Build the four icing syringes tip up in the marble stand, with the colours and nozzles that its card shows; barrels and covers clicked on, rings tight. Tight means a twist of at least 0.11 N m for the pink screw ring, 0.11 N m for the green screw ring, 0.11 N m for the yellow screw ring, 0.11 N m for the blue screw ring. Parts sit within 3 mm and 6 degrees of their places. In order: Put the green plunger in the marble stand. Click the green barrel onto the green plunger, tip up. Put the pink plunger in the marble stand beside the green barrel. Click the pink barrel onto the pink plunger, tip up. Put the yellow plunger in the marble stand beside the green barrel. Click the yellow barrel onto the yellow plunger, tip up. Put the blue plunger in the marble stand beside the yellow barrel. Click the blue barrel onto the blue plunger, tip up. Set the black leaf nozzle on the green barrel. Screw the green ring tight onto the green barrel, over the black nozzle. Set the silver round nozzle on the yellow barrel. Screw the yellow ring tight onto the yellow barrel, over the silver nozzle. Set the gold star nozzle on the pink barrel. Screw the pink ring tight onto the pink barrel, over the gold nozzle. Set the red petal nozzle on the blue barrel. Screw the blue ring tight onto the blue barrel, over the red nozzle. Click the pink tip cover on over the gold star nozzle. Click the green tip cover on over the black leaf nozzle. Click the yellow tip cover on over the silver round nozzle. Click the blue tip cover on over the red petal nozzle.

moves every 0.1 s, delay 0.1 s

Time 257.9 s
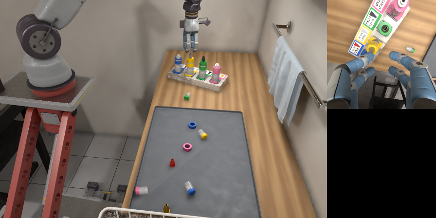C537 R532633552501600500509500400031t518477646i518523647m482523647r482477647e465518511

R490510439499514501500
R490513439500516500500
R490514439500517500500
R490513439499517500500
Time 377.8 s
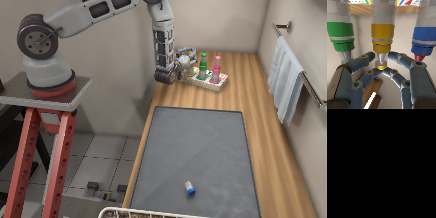C537 R534644562551497586414506551026t519479646i518521646m482509646r482493646e489553503

R497500495499501501500t500494500i500507501m500515501r500484501
R493499489499502503500t500499500i500502500
R491496476497502503500i500499500r500494500
R491494461494502501500t500503500i500498500
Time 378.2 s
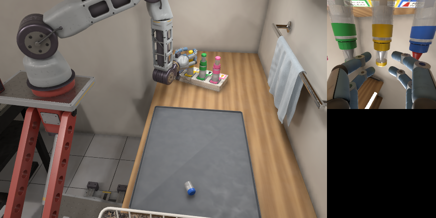C537 R532644559552500585415505552040t519472646i518529647m482524647r482476647e489552502

R492497447489501497500t500502500i500497500
R495503441485498493500
R497508437483495489500
R497510436482492485500
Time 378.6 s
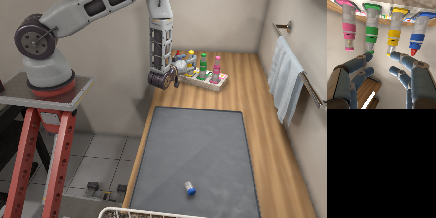C537 R529644536553511584416519550035t519475646i518526647m482525647r482475646e491544485

R497511435480490481500
R498510435478488478500
R498510438477485476500
R498509441477483474500
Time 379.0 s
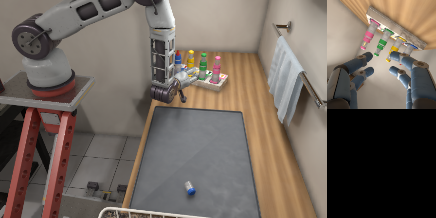C537 R528649510544522587421555527035t519475646i518526647m482525647r482475646e491542459

R498509445477481473500
R498508448477480474500
R498508452477480474500
R498507454478479475500
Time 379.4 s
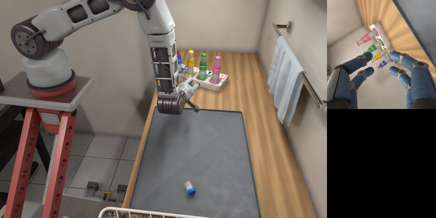C537 R527653487531536588447583485035t519475646i518526647m482525647r482475646e486540440

R499506456478478475500
R499506457478477476500
R499506459478475477500
R499506459478474478500
